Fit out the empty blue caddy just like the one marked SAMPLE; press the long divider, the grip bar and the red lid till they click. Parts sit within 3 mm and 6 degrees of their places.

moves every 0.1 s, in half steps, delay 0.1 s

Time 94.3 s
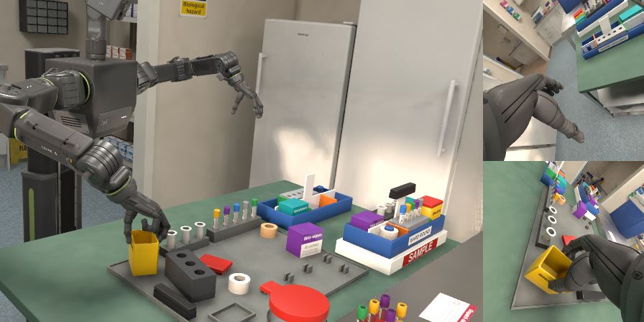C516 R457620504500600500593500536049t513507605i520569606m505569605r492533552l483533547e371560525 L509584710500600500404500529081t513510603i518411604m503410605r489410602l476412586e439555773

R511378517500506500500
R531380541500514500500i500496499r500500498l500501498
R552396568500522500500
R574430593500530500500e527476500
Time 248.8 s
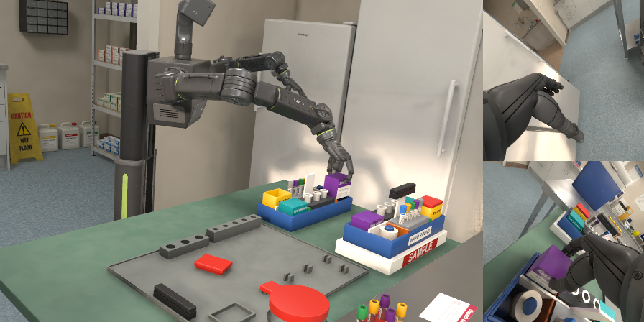C516 R585614629500600499571499430049t513509604i520570605m505571605r492535547l482535542e500548617 L560584793500600500401500515081t513510603i518411604m503410605r489410602l476412586e481555845

R498534499
R500544500
R499546498
R499544498t500507500i500496500m500497500r500501500e512516511
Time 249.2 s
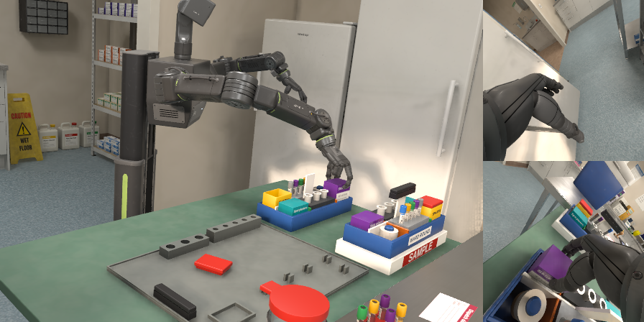C516 R585619629500600499571499430049t513509604i520570605m505571605r492535547l482535542e501551617 L560584793500600500401500515081t513510603i518411604m503410605r489410602l476412586e481555845

R498530499500500500500t500502500i500499500m500499500e511514509
R498518499t500499500i500501500m500501500r500499500e509508508
R498508501t500499500r500499500
Rt500498500i500502500m500502500
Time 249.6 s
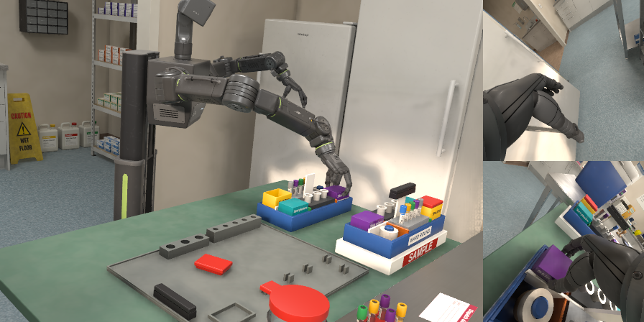C516 R585624629500600499571499430051t513508604i520571605m505572605r492535547l482535542e502553618 L560584793500600500401500515081t513510603i518411604m503410605r489410602l476412586e481555845

Rt500498500i500503500m500503500
Rt500494500i500506500m500506500r500500501l500500501
Ri500504500r500499503l500499503
Rm500503500r500499506l501498505
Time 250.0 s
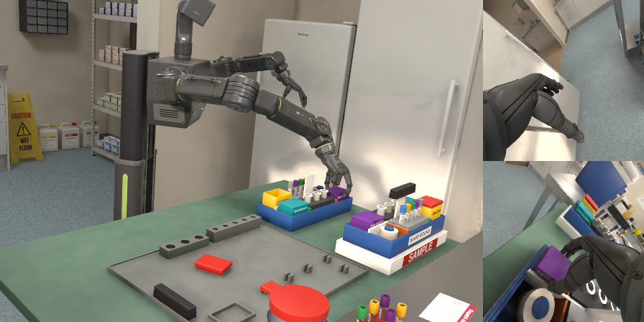C516 R585624629500600499571499430062t513503605i520577606m505577606r492535548l481534544e502553618 L560584793500600500401500515081t513510603i518411604m503410605r489410602l476412586e481555845

Ri500501500l500499503
hold
R498494499t500503500i500498500m500498500r499500503l500500503
R498470499t500508500i500492500m500492500
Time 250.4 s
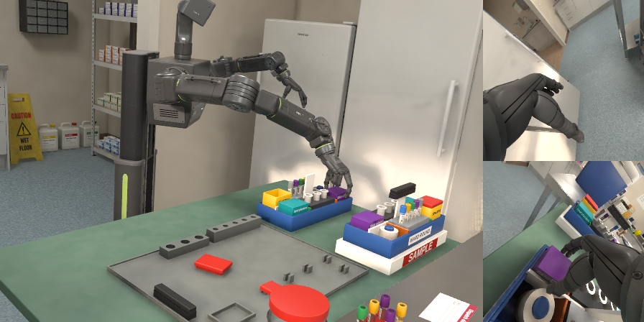C516 R585624629500600499571499430064t513501605i520577606m505578606r492534553l481533547e502553618 L560584793500600500401500515081t513510603i518411604m503410605r489410602l476412586e481555845

R498440499t500512500i500489500m500488500r500500502
R494404493500494500500t500511500i500489500m500489500
R487384485500488500500t500504500i500499500m500498500e468448476
R476394470500474500500t500499500i500499500m500498500e453452462
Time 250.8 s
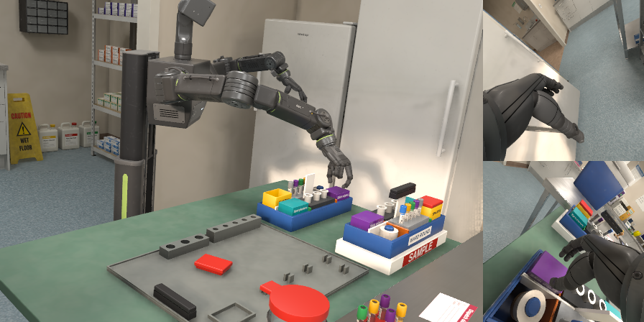C516 R585613629500600498573499431040t513513605i520566606m505566606r492534555l482533550e499548616 L560584793500600500401500515081t513510603i518411604m503410605r489410602l476412586e481555845

R468416455500462500500t500499500i500499500
R462450444500454500500t500504499i500495499m500496499r500500499
R461476441500450500500t500502500i500498500m500498500r499500500
R461496439500448500500t500503500i500498500m500498500
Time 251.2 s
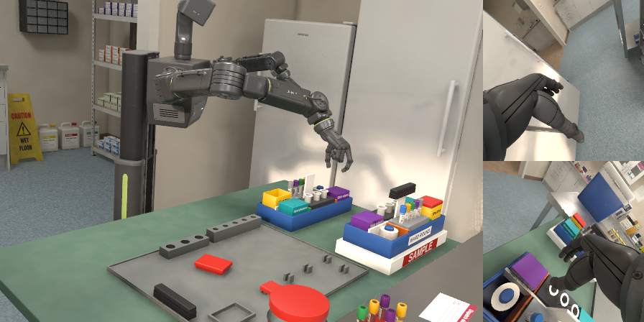C516 R580603621500600498586499448036t513515604i520563605m505564605r492534555l482533550e489544607 L560584793500600500401500515081t513510603i518411604m503410605r489410602l476412586e481555845

R460506437500448500500t500507499i500497499m500496499r500500499l501500499
R458512437502448499500t500501500i500500499m500501500r501500500l501500501
R458516437502448499500i500501500m500501500
R458516437500446500500t500497501r500500501l500500501
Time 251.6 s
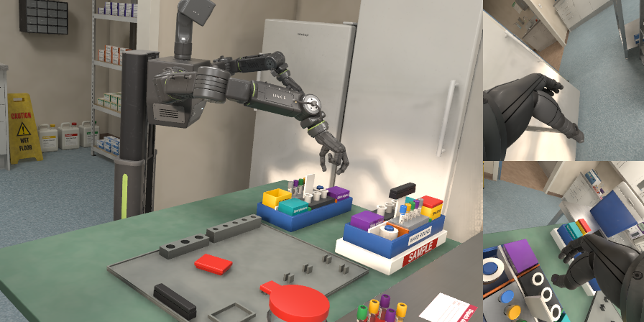C516 R575604613500600499595499470032t513518604i520562604m505562605r492534555l482533550e481547601 L560584793500600500401500515081t513510603i518411604m503410605r489410602l476412586e481555845

R458516437500446500500t500498500
R461516439499446498500
R461516439499448498500
R461516439499448498500
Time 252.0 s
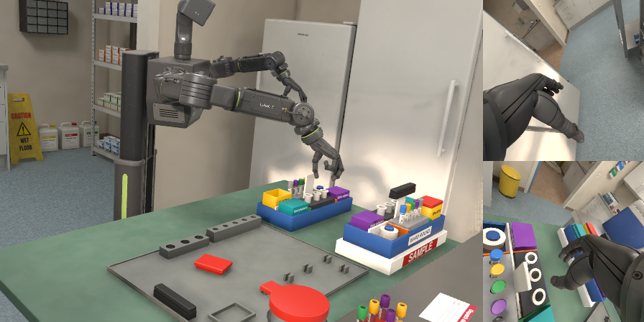C516 R568607603501600499600499502036t513515604i520563605m505563605r492534556l482533550e471552596 L560584793500600500401500515081t513510603i518411604m503410605r489410602l476412586e481555845

R458516437500448500500
R459516439500446500500
R459516439500446500500
R461518441500446500500
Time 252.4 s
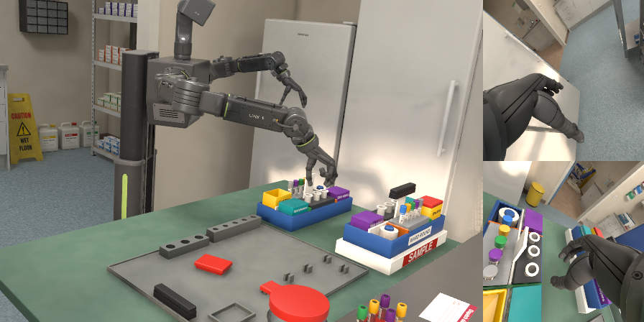C516 R563609593500600499596500529036t513515604i520563605m505563605r492534556l482533550e468556594 L560584793500600500401500515081t513510603i518411604m503410605r489410602l476412586e481555845

R462518443499448498500e514518504
R466518448499452498500e519514507
R467520453499458498500
R475524464499466498500
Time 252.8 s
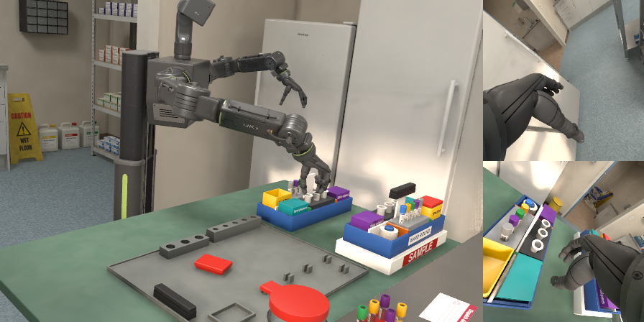C516 R558612585501600500587499550036t513515604i520563605m505563605r492534556l482533550e469558594 L560584793500600500401500515081t513510603i518411604m503410605r489410602l476412586e481555845

R482528474500476500500
R489522484
R494514493498494501500
hold
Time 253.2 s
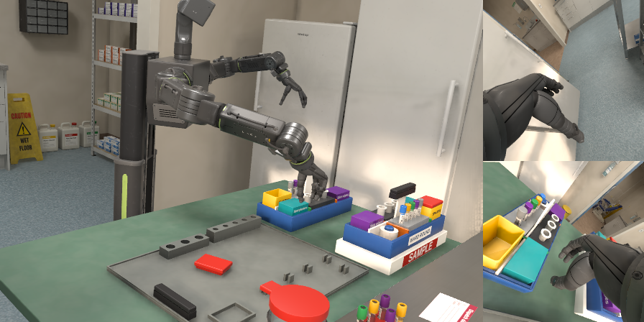C516 R555616581501600500579499561036t513515604i520563605m505563605r492534556l482533550e472561596 L560584793500600500401500515081t513510603i518411604m503410605r489410602l476412586e481555845

hold
R496500501
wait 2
B498497500
B495492501
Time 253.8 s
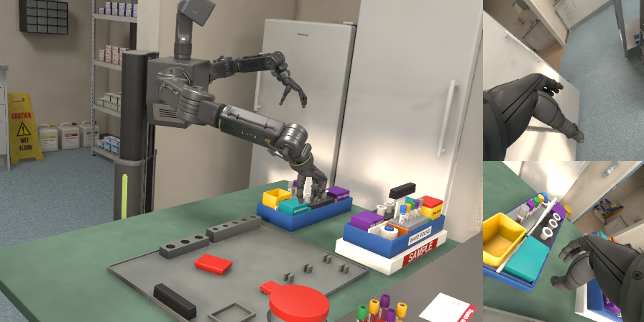C516 R555617581501600499579499561036t513515604i520563605m505563605r492534556l482533550e472561596 L560584793500600500401500515081t513510603i518411604m503410605r489410602l476412586e481555845

B491485503
B487479504
B483473504
B480467505
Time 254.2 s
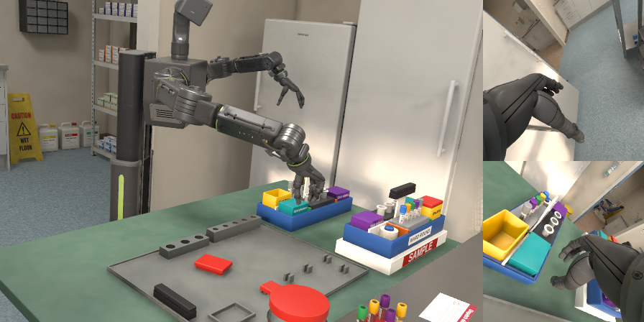C516 R552617578501600499579500561036t513515604i520563605m505563605r492534556l482533550e468561591 L556584790500600500401500515081t513510603i518411604m503410605r489410602l476412586e476556841

B477461506
B474456507
B471452507
B469448508
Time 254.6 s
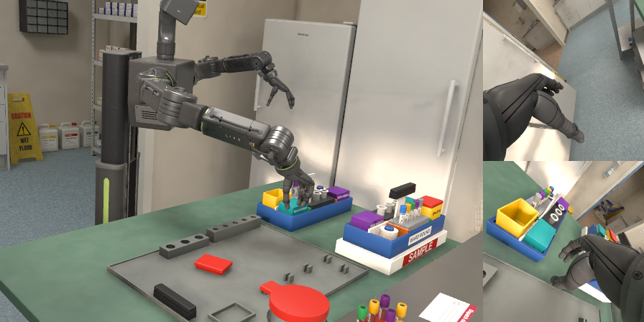C516 R543617566501600499578500563036t513515604i520563605m505563605r492534556l482533550e459561578 L544584778500600500401500513081t513510603i518411604m503410605r489410602l476412586e463555827

B466444508
B464441509
B463439509
B462436510
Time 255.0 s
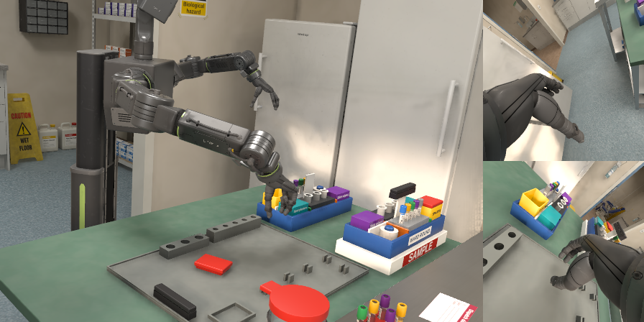C516 R528617546501600499576500565036t513515604i520563605m505563605r492534556l482533550e442561553 L523584757500600500401500510081t513510603i518411604m503410605r489410602l476412586e438555802

B461435510
B460434511
B461434510
B461434510
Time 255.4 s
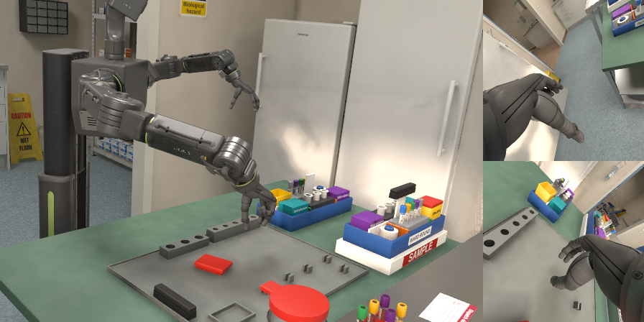C516 R515617527501600499575499567036t513515604i520563605m505563605r492534556l482533550e431561535 L505584738500600500400500508081t513510603i518411604m503410605r489410602l476412586e422555784

B461435510
B462437510
B463440509
B465443509
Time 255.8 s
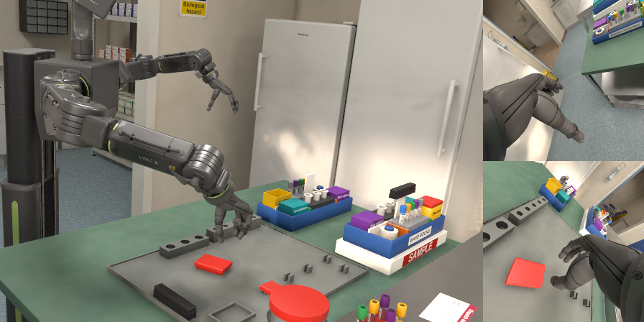C516 R500617503501600500572499569036t513515604i520563605m505563605r492534556l482533550e413561506 L482584714500600500400500505081t513510603i518411604m503410605r489410602l476412586e395555754

B467446508
B470449508
B473454507
B476459507
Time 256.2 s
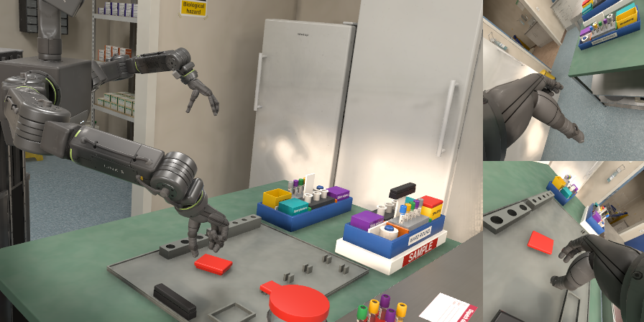C516 R488617485501600500571499571036t513515604i520563605m505563605r492534556l482533550e403561486 L466584695500600500400500502081t513510603i518411604m503410605r489410602l476412586e379555735

B478464505
R499496504 B481470504
B485476504
B489482503
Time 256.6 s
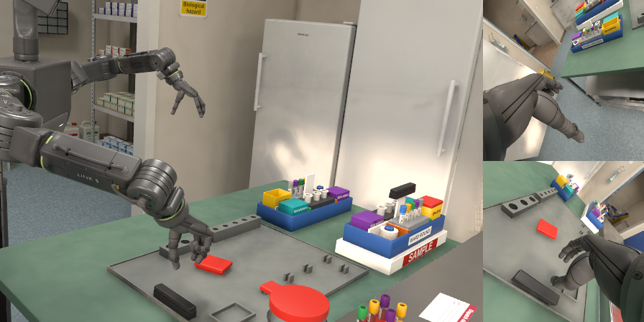C516 R481617472501600500570499572036t513515604i520563605m505563605r492534556l482533550e396561474 L456583683500600500400500501081t513510603i518411604m503410605r489410602l476412586e369555722

B493488502
B497494501
hold
hold
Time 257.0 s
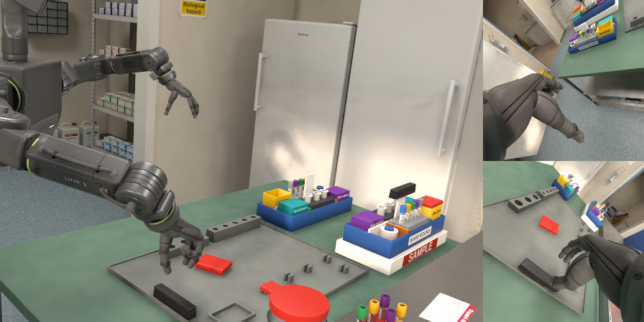C516 R480617469501600500569499572036t513515604i520563605m505563605r492534556l482533550e395561471 L453584679500600500400500500081t513510603i518411604m503410605r489410602l476412586e367555719

hold
hold
hold
hold
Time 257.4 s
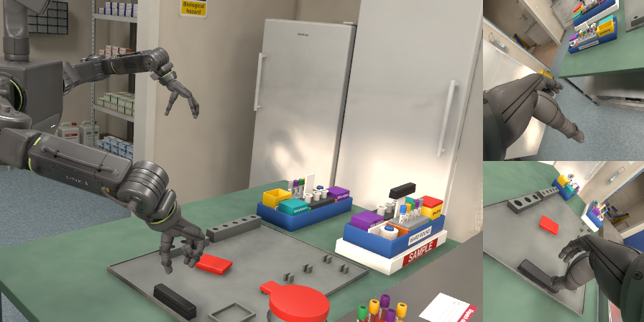C516 R480617469501600500569500572036t513515604i520563605m505563605r492534556l482533550e395561471 L453584680500600500400500500081t513510603i518411604m503410605r489410602l476412586e367555719

hold
hold
R494514500501500502500
R491530497
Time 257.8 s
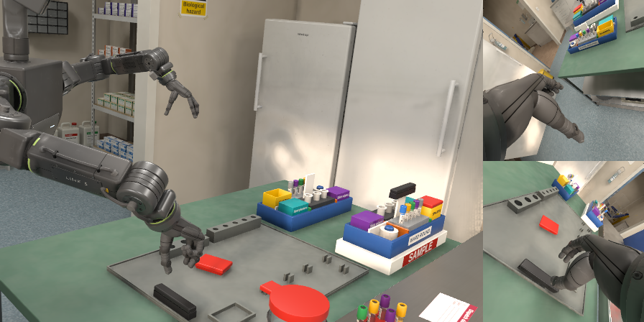C516 R480617469501600500569499572036t513515604i520563605m505563605r492534556l482533550e395561471 L453584680500600500400500500081t513510603i518411604m503410605r489410602l476412586e367555719

R491544497
R493544496
R496532499
hold
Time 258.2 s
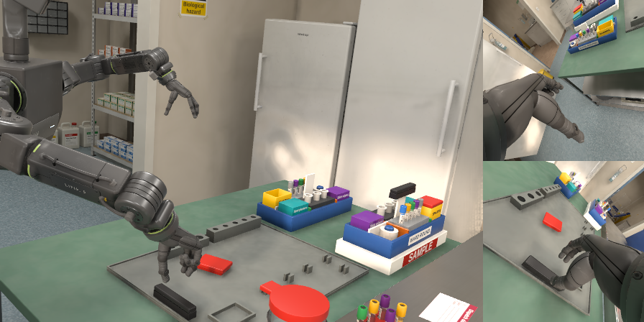C516 R479622469500600500569500572036t513515604i520563605m505563605r492534556l482533550e395563472 L453584680500600500400500500081t513510603i518411604m503410605r489410602l476412586e367555719

R498506501
hold
hold
hold
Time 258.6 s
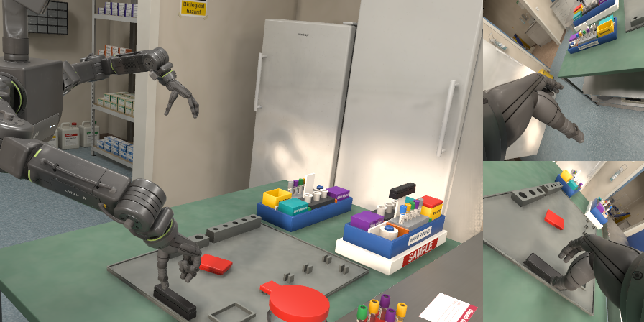C516 R479624469500600500569500572036t513515604i520563605m505563605r492534556l482533550e396564472 L453584680500600500400500500081t513510603i518411604m503410605r489410602l476412586e367555719

hold
hold
R497498503
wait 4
R496516499500498500500
R495532497
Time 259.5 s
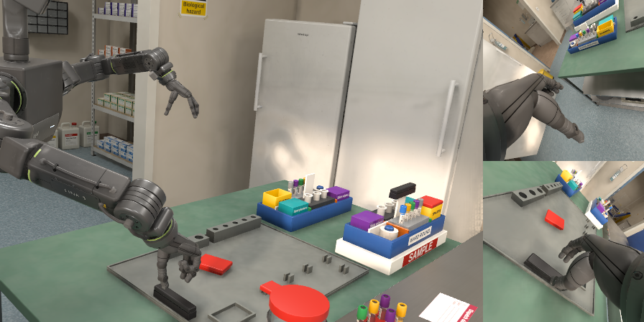C516 R479624469500600500569500572036t513515604i520563605m505563605r492534556l482533550e395565472 L453584680500600500400500500081t513510603i518411604m503410605r489410602l476412586e367555719

R495546497501498502500
R496546499t500503500i500498500m500497500
R496540501t500505500i500496500m500495500
R498530501i500496500
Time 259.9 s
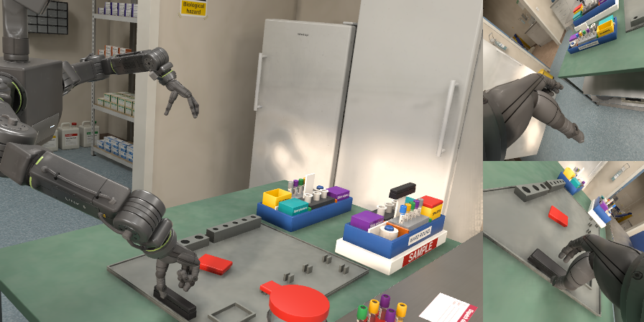C516 R478631469499600500569500573033t513516604i520562605m505562605r492534556l482533550e397568473 L453584680500600500400500500081t513510603i518411604m503410605r489410602l476412586e367555719

R498518501t500504500i500496500m500495500
Rt500503500i500496500m500495500
Rt500503500i500496500m500495500
Rt500504500i500496500m500495500
